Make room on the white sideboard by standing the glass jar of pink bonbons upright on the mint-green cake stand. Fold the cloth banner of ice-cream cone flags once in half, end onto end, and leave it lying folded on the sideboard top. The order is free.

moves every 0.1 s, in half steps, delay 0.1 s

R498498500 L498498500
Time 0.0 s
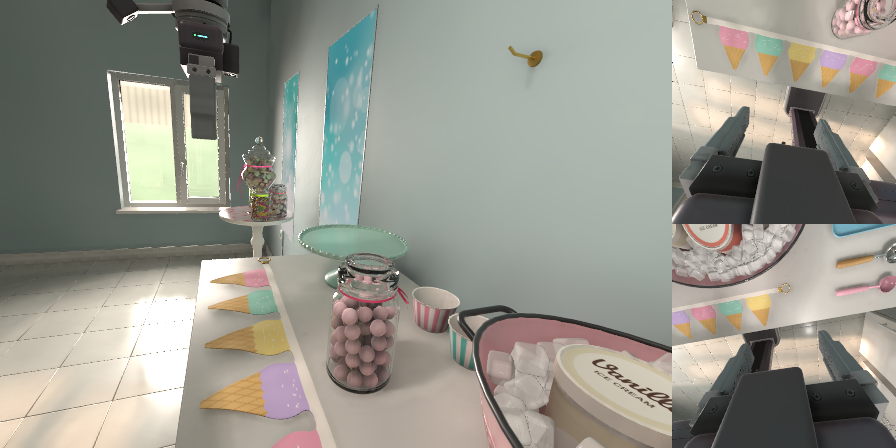C514 R524498229501600501535500406094e471396231 L453499364500600500534500406094e417390335

L502500498502500498500
L505504497505500495500
L515510493508500488500
L526516488512502481500
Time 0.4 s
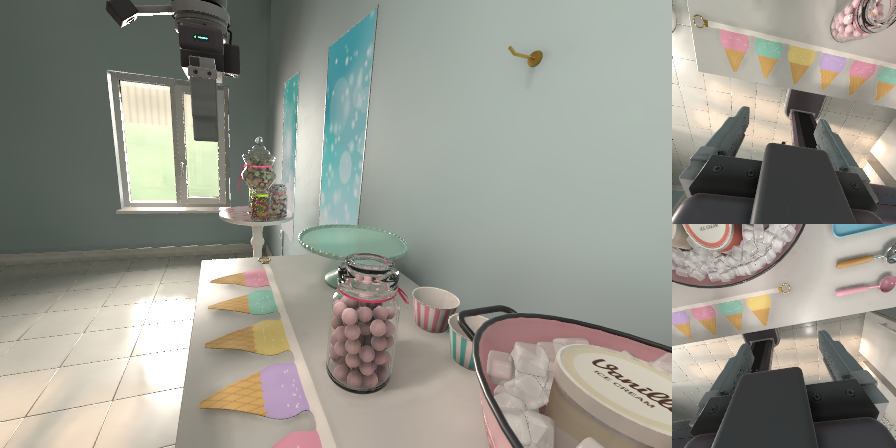C514 R524498229500600501534500406094e471396232 L455501363504600503534502406094e417390334

L535520484515502474500
L541522481516502470500
L545522480516502468500
L545522480515502466500
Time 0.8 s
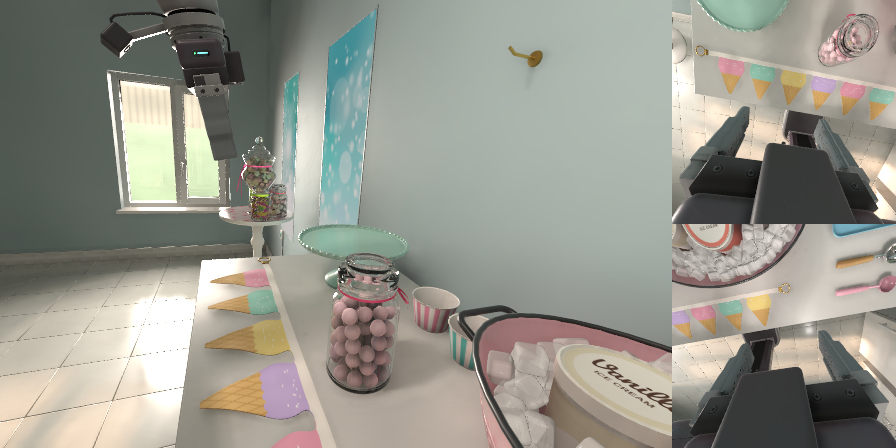C514 R524498229500600501534501406094e471396232 L464506359524596514533505406094e418391333

L545522480513500464500
L546520476510500463500
L547520473508502463500
L544522474506504464500
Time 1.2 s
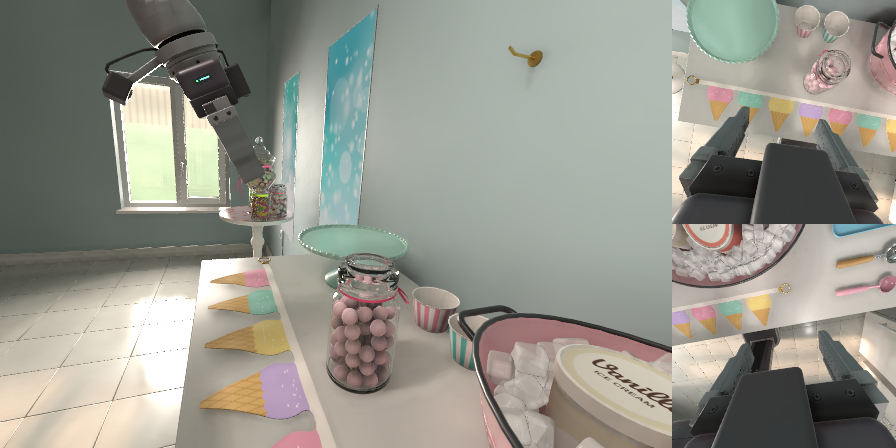C514 R524498229501600501534500406094e471396232 L474511355547586521534505406094e424396333

L544526474505510464500
L545528474503516467500
L544530474504522471500
L540532475502526473500
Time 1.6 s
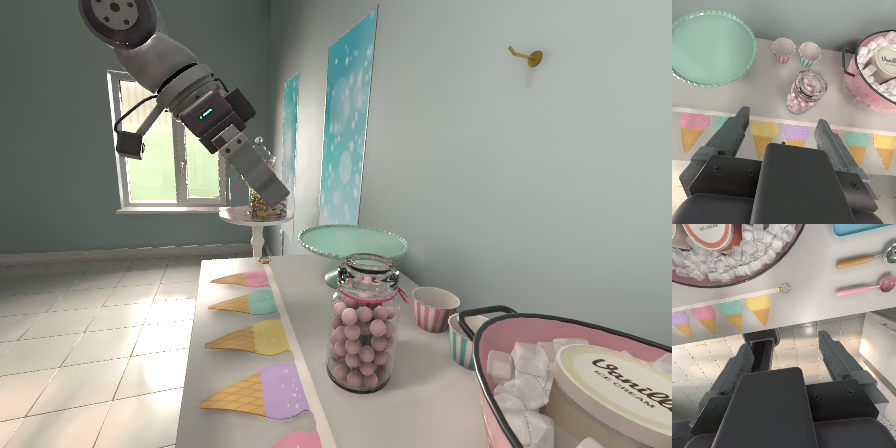C514 R524498229501600501534501406094e471396231 L483517349567572518525500403094e436407336

L535532474503528477500
L530528477502526479500
L522522481502520483500
L514514487502514489500
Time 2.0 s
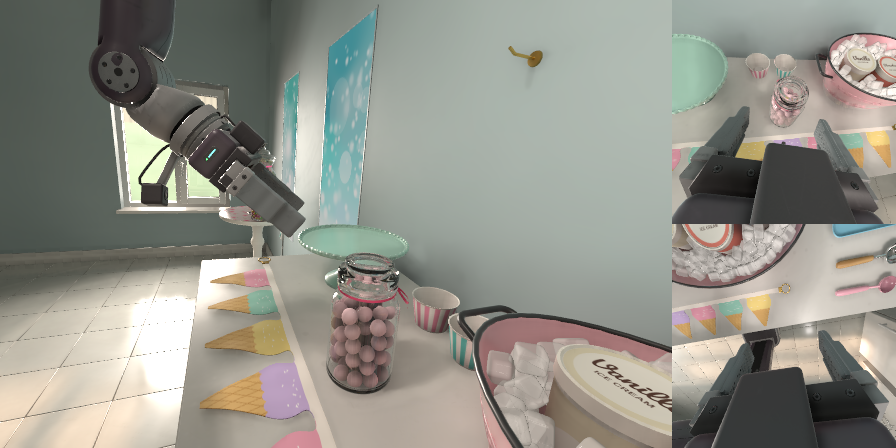C514 R524498229500600501534501406094e471396231 L491523345579561506508500400094e445419341

L505506493
L500502498500502498500
hold
hold
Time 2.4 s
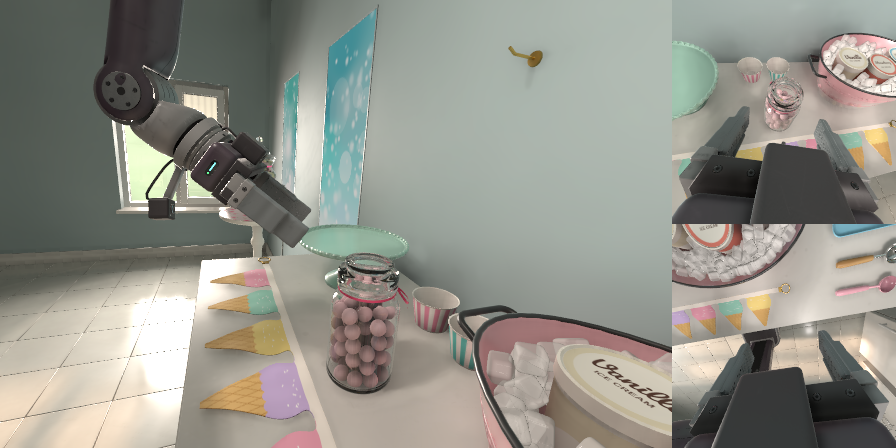C514 R524498229500600501534501406094e471395231 L491524344581559504505500400094e446421342

hold
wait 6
L508504500
L520514500
L539530500
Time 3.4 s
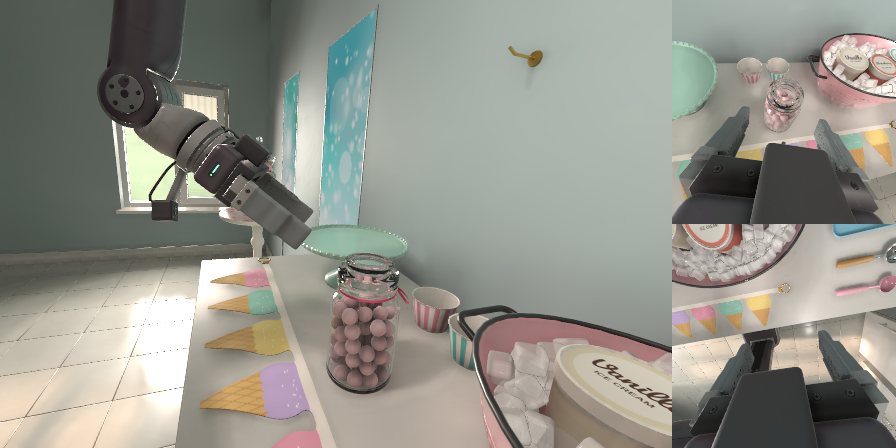C514 R524498229500600501534501406094e471396231 L494526344581559504505500400094e447423342

L555542500
L562548501
L562546501
L554540503
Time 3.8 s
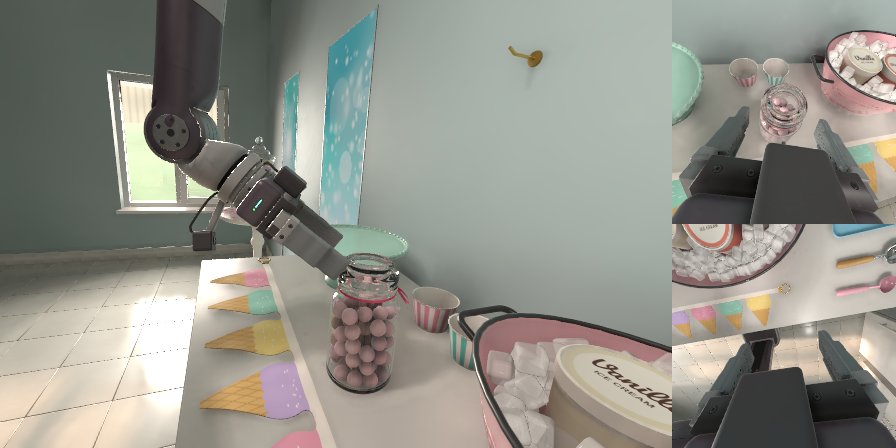C514 R524498229500600501535501406094e471396232 L507536344581559504505500400094e456433340

R496498499 L546534502
L533526501
L523516501
L511508502
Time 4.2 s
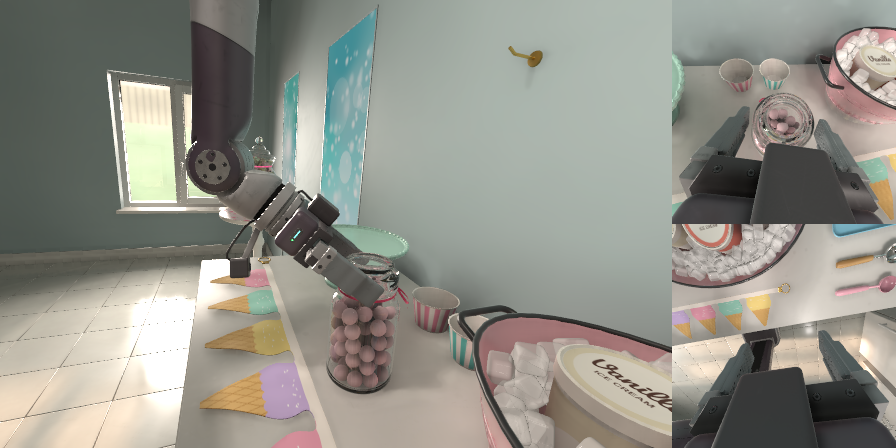C514 R524498229500600501534501406094e470395231 L515542344581559504505500400094e460439340

hold
hold
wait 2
L498498500500500500460
L498498498500500500460
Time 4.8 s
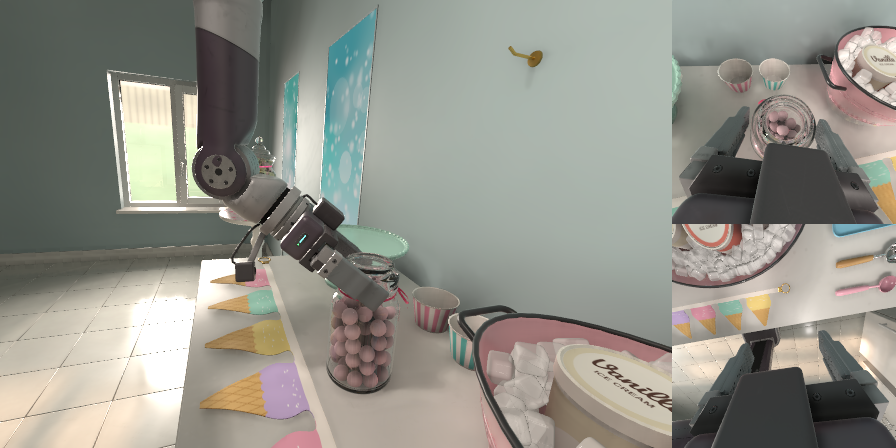C514 R524498229500600501534501406094e470395231 L516542344581559504505500400094e461440340

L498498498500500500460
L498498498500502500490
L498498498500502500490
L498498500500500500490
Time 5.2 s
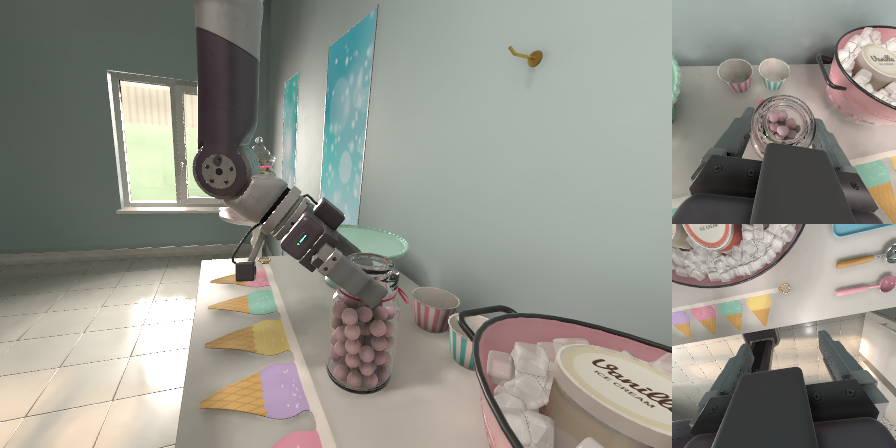C514 R524498229500600501534501406094e470395231 L516542344581559503504500400082e461440340

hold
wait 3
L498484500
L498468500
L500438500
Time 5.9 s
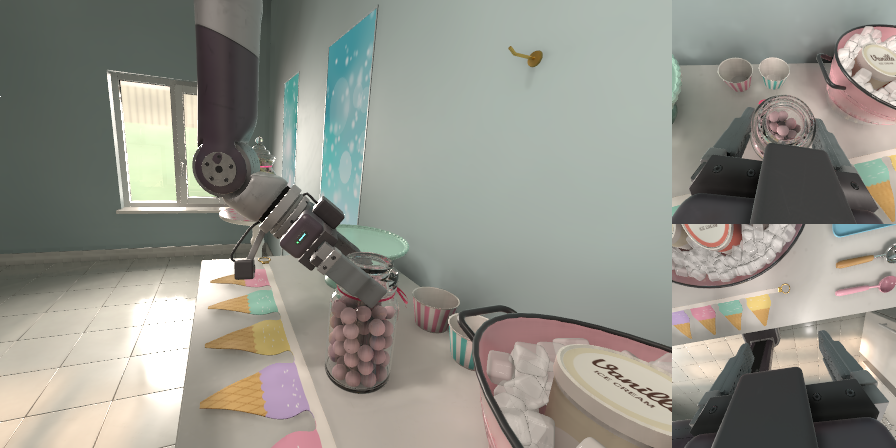C514 R524498229500600501534501406094e470396231 L516540344580560503505500400082e460437339

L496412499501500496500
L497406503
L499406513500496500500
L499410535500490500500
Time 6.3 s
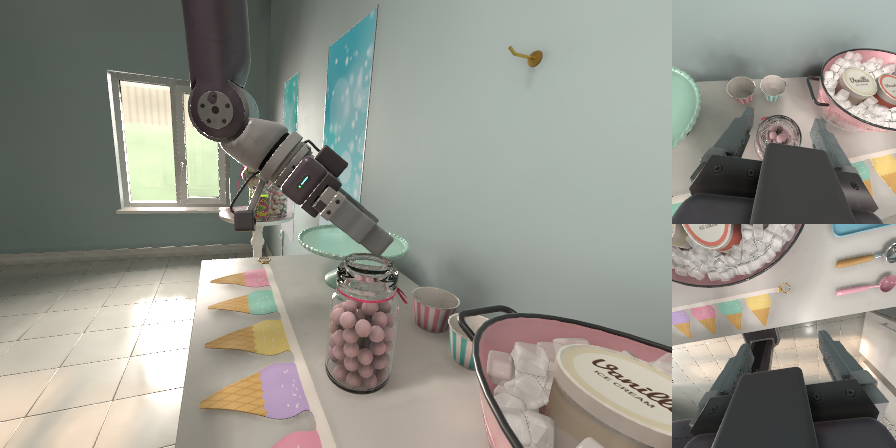C514 R523498229500600501534501406094e470395231 L516521345581559505506500400072e451421337

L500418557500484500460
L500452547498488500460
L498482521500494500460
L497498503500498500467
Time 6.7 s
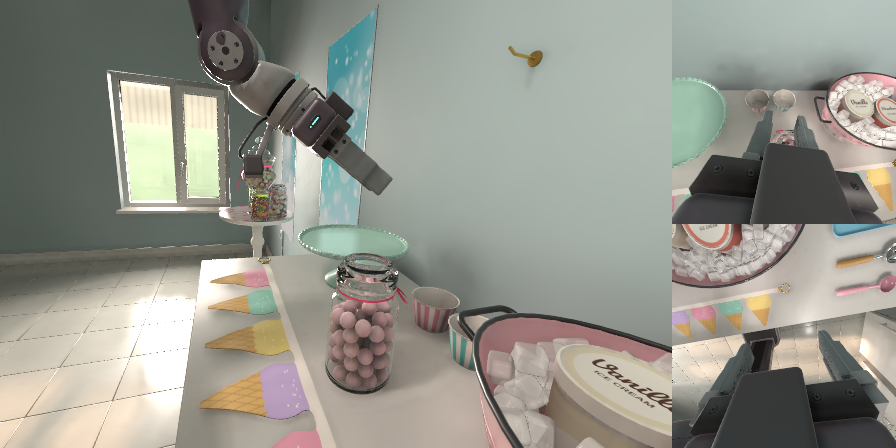C514 R524498229500600501534501406094e471396231 L516510354580559511513500401023e445412338

L498498498
hold
L498498500500500500540
L491502498500500500540
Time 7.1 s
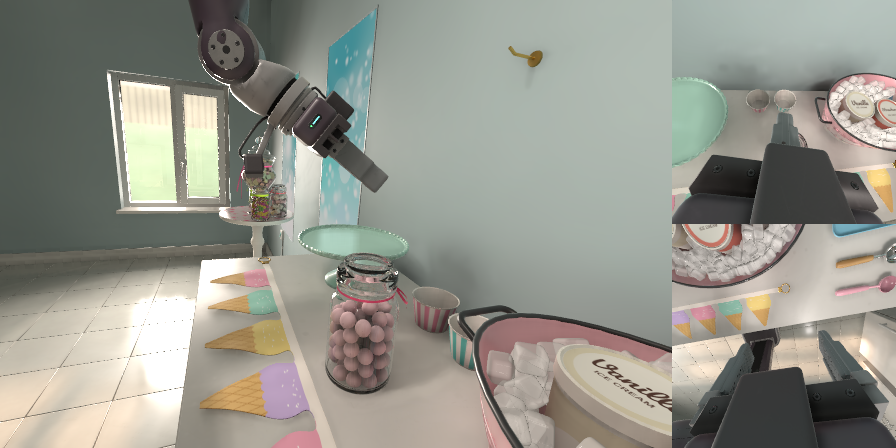C514 R524498229500600501534501406094e470395231 L516510353580559511514500401019e445412338

L485506495500502500540
L473514487500504500540
L457524483500504500536
L442532476500506500500
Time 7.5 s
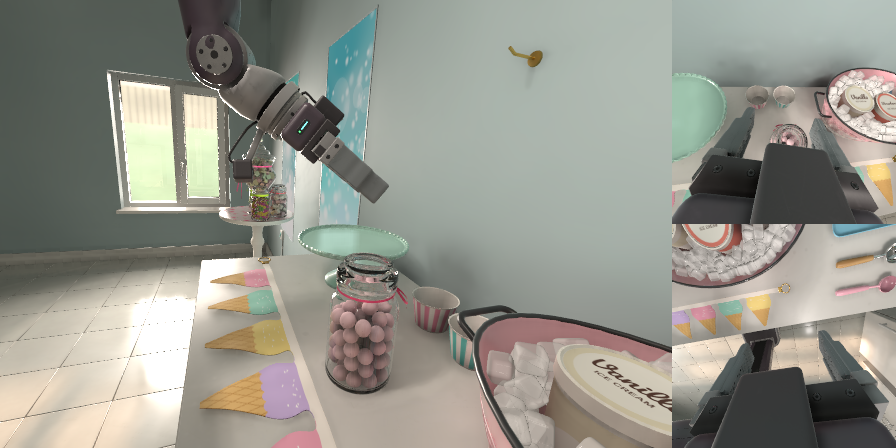C514 R524498229500600501534501406094e470395231 L511513351580559509512500401094e444413338

L430540470500508500500
L432540470500508500500
L439536472500506500500
L453528480500506498500
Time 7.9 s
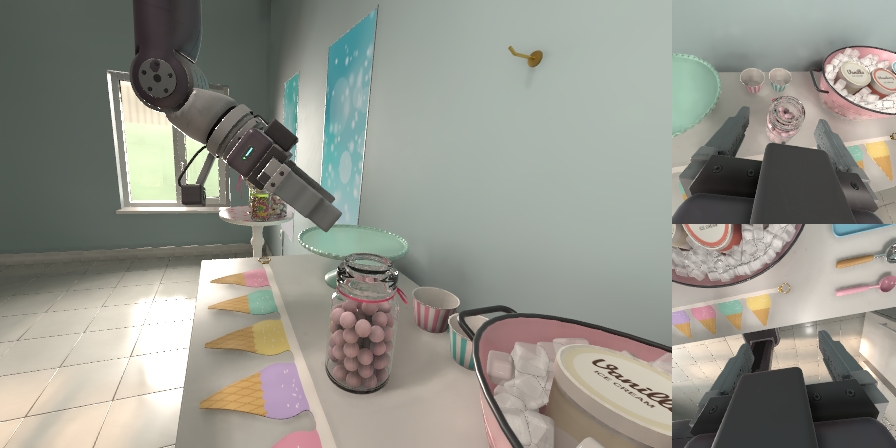C514 R524498229500600501534501406094e471396231 L497522345581559505506500400094e445419340

L468518486
L482508494500502500500
L491502498
hold
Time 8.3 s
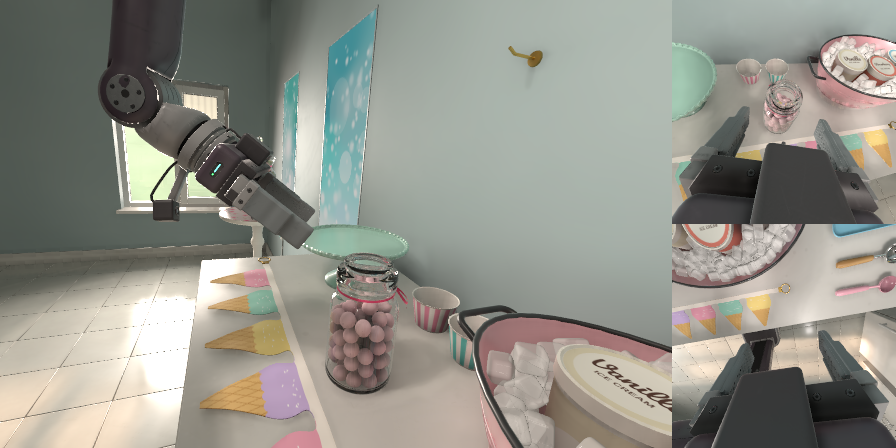C514 R524498229500600501534501406094e471396231 L493524343581559503504500400094e445422341

hold
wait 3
L508506500
L521516502
L539530502
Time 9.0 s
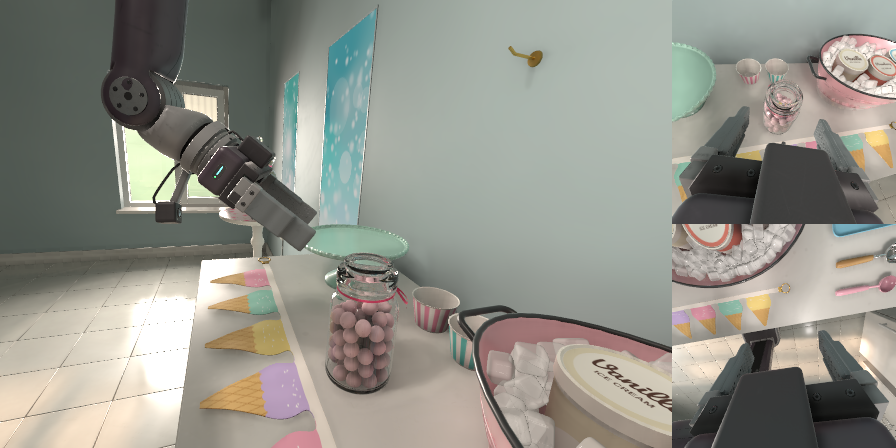C514 R524498229501600501534501406094e471396231 L495526344581559503504500400094e447424341

L551538501
L558542502
L558542502
L552538503
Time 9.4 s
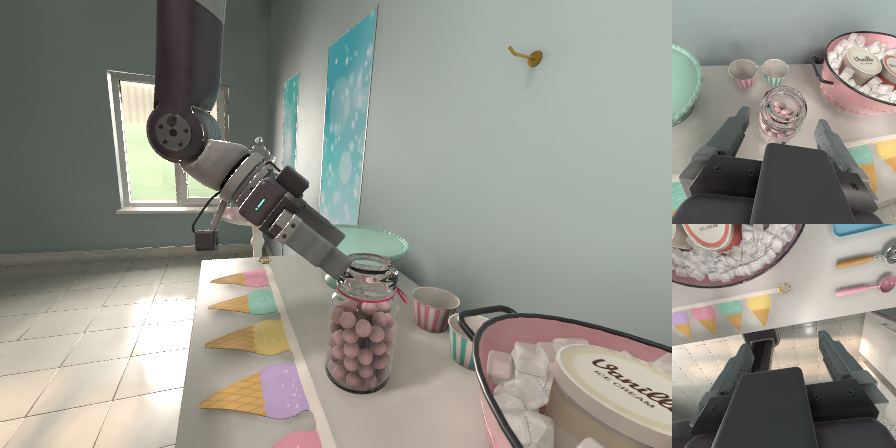C514 R524498229500600501535501406094e471396231 L508535344581559503504500400094e455433340

L542532503
L531524501
L520516500
L510506500
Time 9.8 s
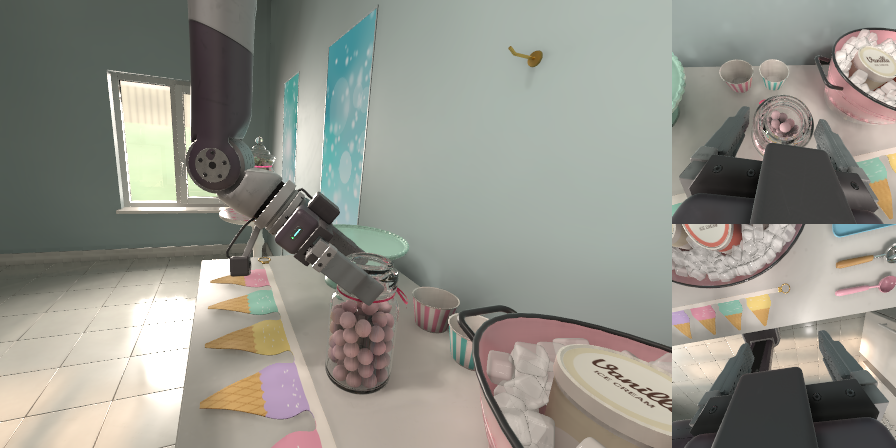C514 R524498229500600501534501406094e470395231 L515541344581559503504500400094e460439339

L502500502
hold
hold
hold
L498498500500500500460
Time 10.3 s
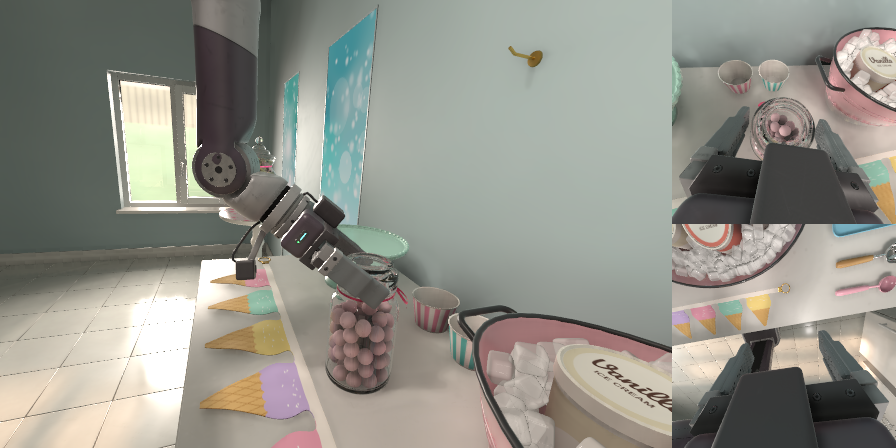C514 R524498229500600501534501406094e470395231 L516541344581559503504500400094e460439339

L498498500500500500460
L498498500500500500460
L498498500500500500490
L498498500500500500490
L498498500500500500490
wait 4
L498486500
L498470500
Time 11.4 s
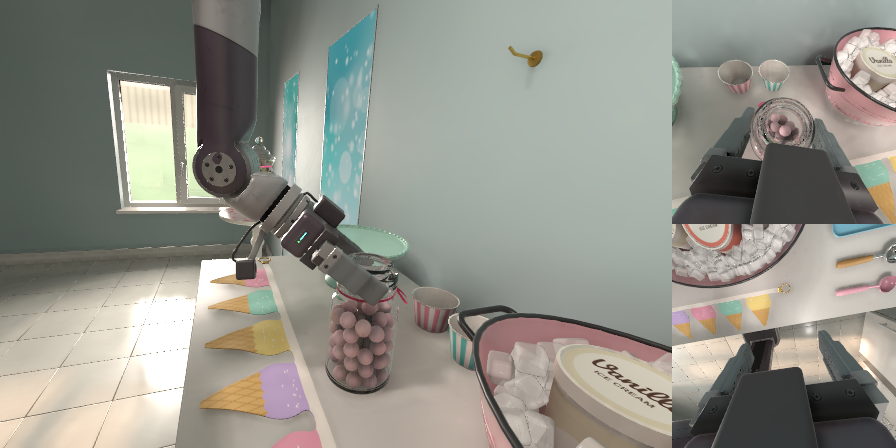C514 R524498229500600501534501406094e470396231 L516541344580560503504500400082e460439339

L500438500
L498410500
L497396503501498496500
L499392513501496496500
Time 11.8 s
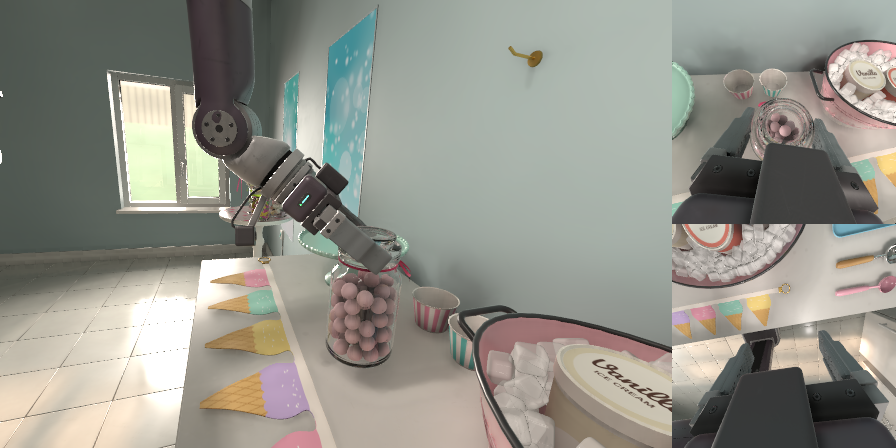C514 R524498229500600501534501406094e470395231 L516526345580560504505500400082e453424337

L501402533502492498500
L502410557502484498500
L500430584500476498500
L500452602499472496500
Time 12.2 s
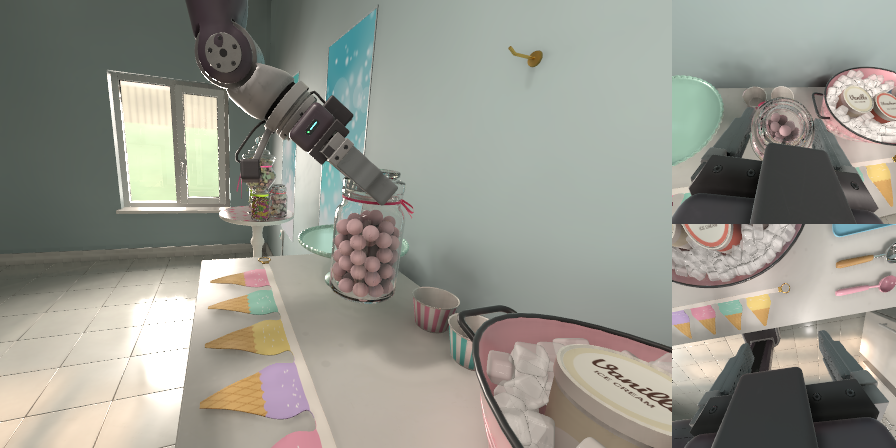C514 R524498229500600501534501406094e470395231 L516509356579560513516500401082e443411338

L498474613501468496500
L497488617500468498500
L496492615500470498500
L495492618500470498500
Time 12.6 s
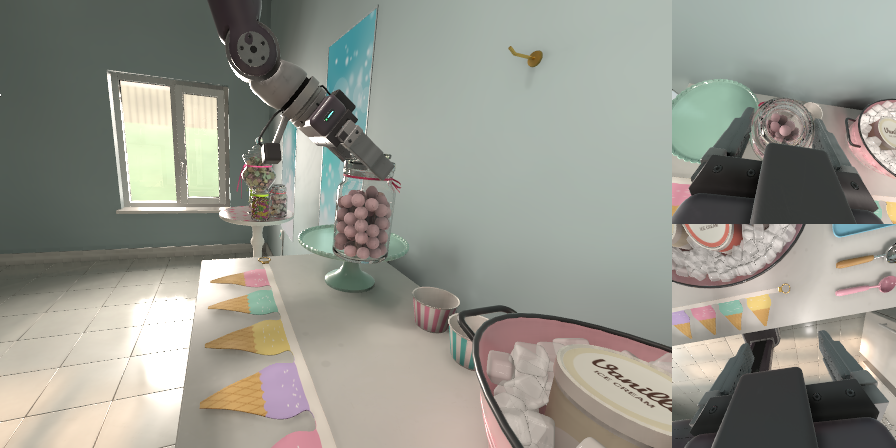C514 R524498229500600501534501406094e470395231 L516507380574560530537500407082e442412346

L494492616502470498500
L494492616501470496500
L494492616499472496500
L494492614500474498500
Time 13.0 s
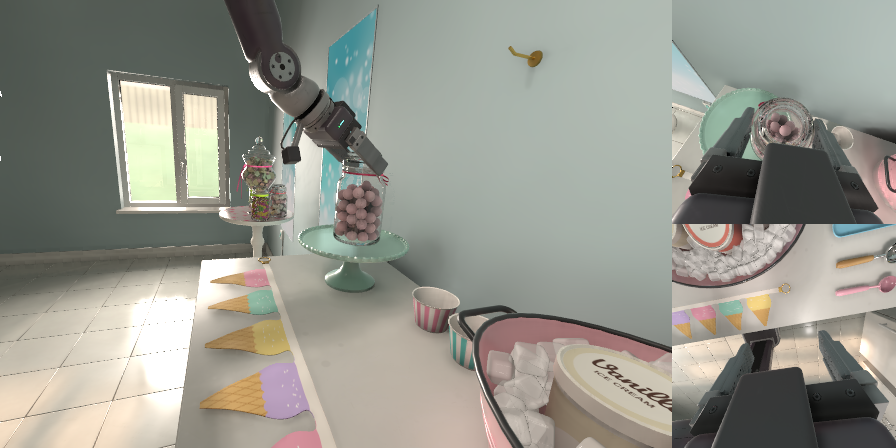C514 R524498229500600501534501406094e470395231 L516507405567560544555500417082e444417354

L494502597502478498500
L494514575502482498500
L494524540502490498500
L497530513
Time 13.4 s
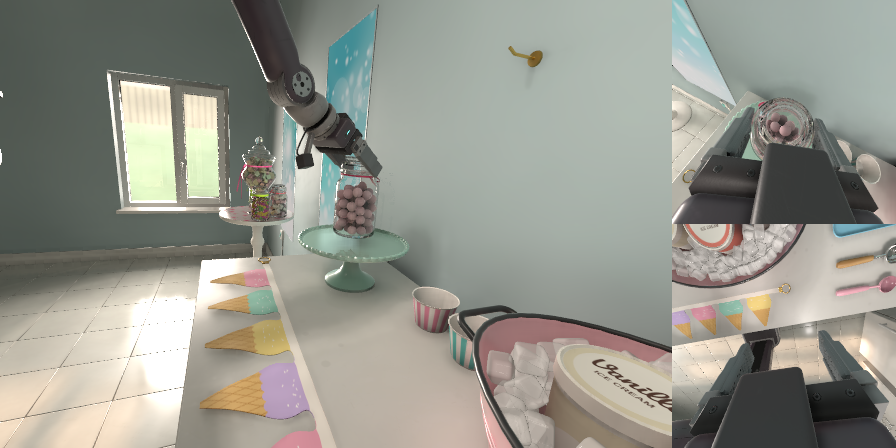C514 R524498230500600501534500406094e470395231 L515512421561559553565500424082e447424362

L498524498
L497512497
L497502497
hold
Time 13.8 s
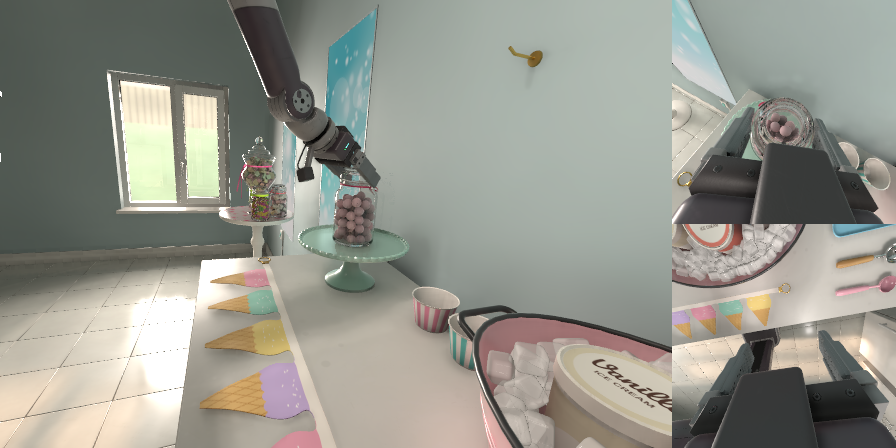C514 R524498229501600501534500406094e470395231 L515516422561558553565500424082e448427363

hold
L497502497500500500513
L499506496
hold
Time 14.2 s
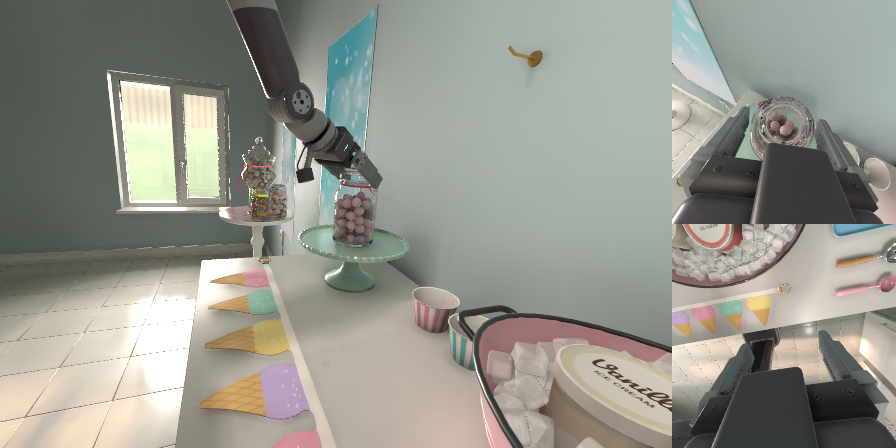C514 R524498229500600501534500406094e470395231 L515516421561558553565500424094e448427363

L493494495
L485484489
L473474477
L460460466
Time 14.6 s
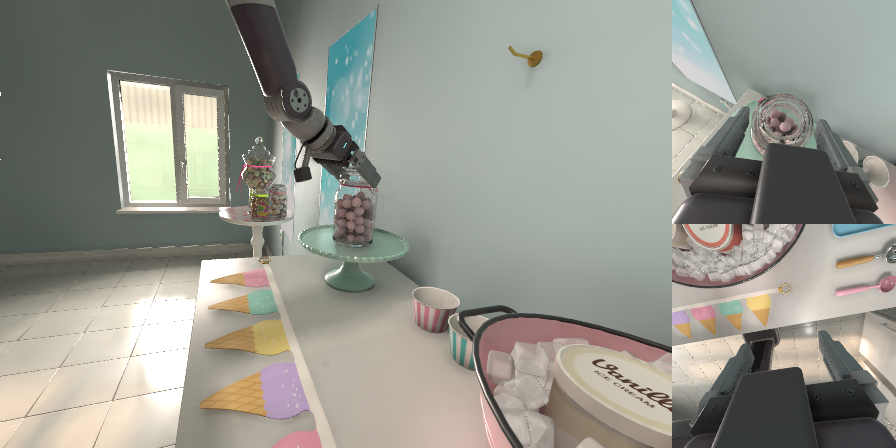C514 R524498229500600501534500406094e470395231 L512514419561558553565500424094e446424361

L449452456498500500500
L445450446497500503500
L451466433493502508500
L458486417486506513500
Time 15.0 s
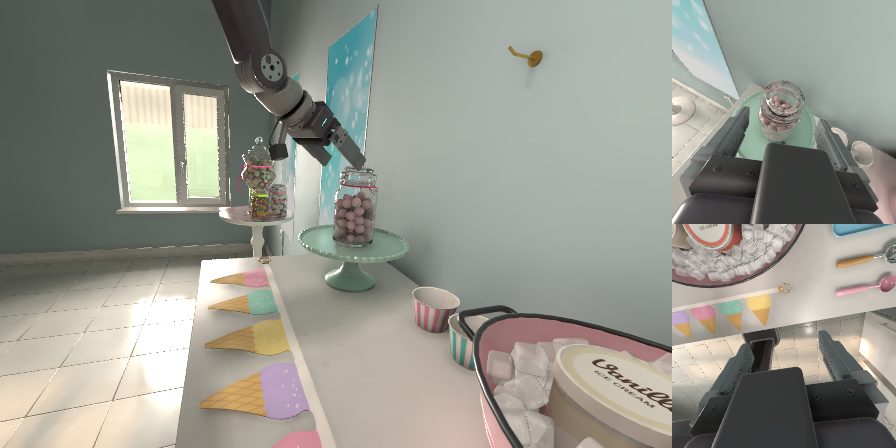C514 R524498229500600501534500406094e470395231 L502505408560561551565500424094e438412353

L468512407479508517500
L479530404476510522500
L486540405475512526500
L488542404475512526500
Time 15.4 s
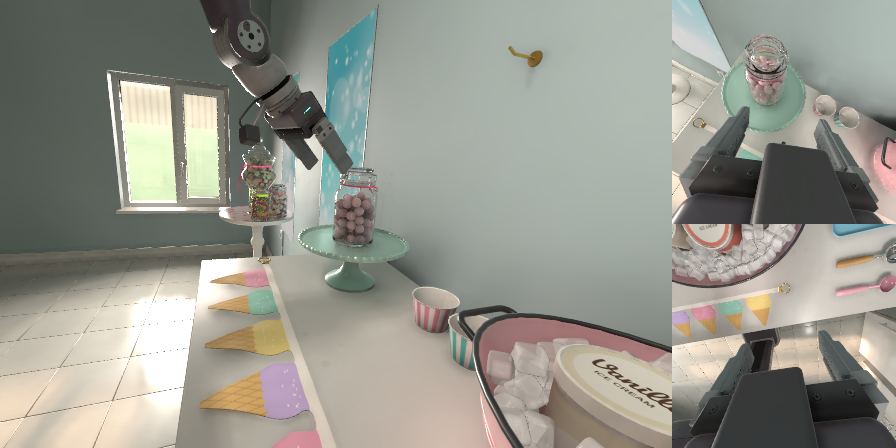C514 R524498229500600501534500406094e471396231 L497510388553576537560497420094e436407346

L486540405475512526500
L483540403477514527500
L484540405480514529500
L485540403482514529500
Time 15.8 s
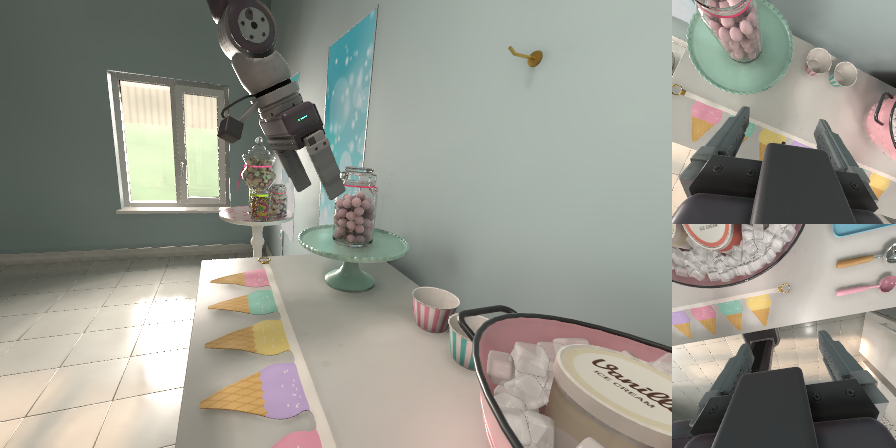C514 R524498229500600501534500406094e470395231 L493519369539590520553495415094e440407341

Re500498500 L488540404482516530500e527516472
L485540403484516532500
L486544405486518532500
L484552409488518529500
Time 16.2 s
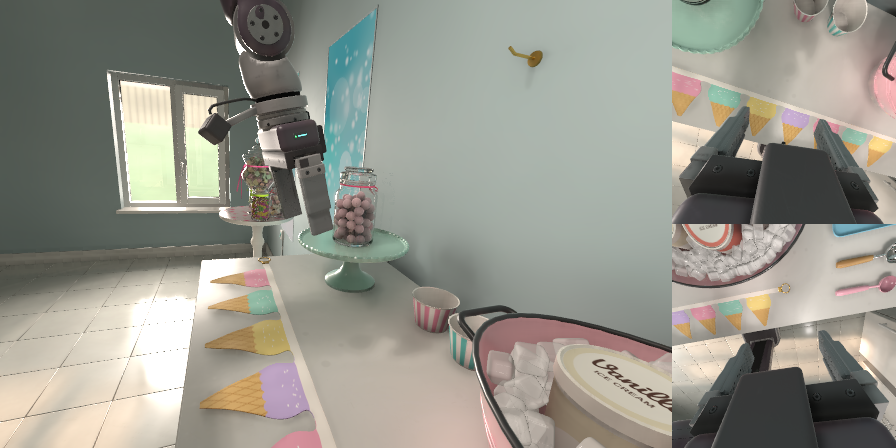C514 R524498229500600501534500406094e471395231 L490528349519598507544498410094e446411336

L485568419489516527500
L484584434493514524500
L488590454496510517500
L492588471496506511500
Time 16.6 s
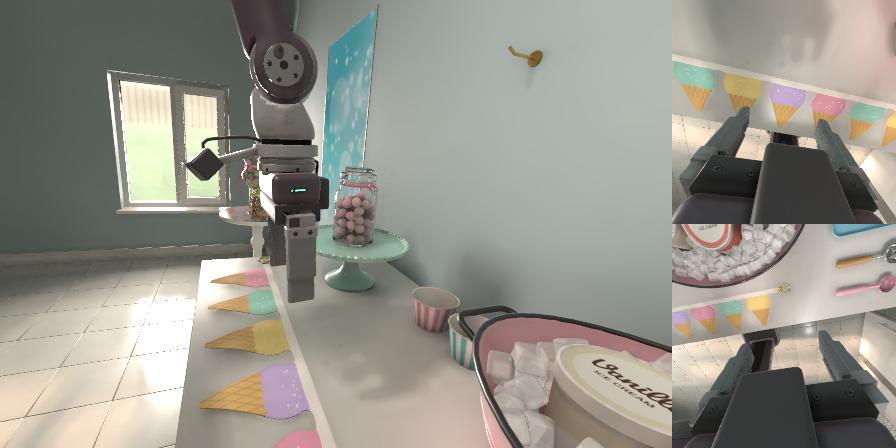C514 R524498229501600501534500406094e471395231 L488544335502600501535500406094e459424330

L495572487
L495550495498502500500
L496524499
L498508500
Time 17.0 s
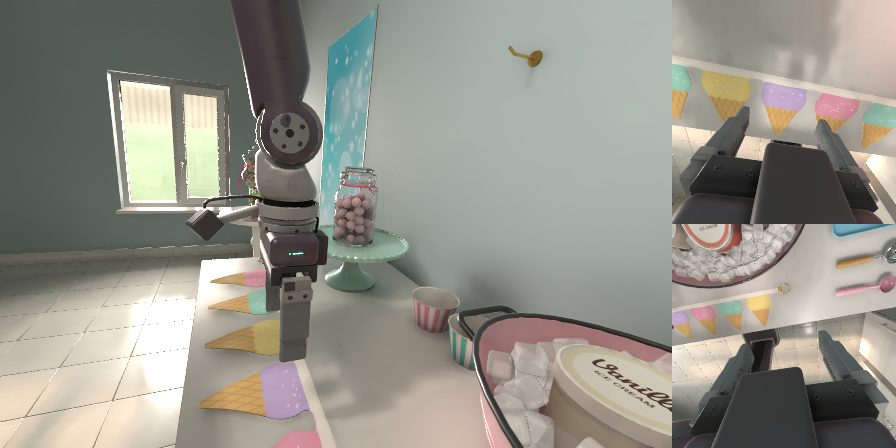C514 R524498229500600501534501406094e470395231 L488556334500600500534500406094e464433330

hold
hold
hold
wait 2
L498508500500500500464
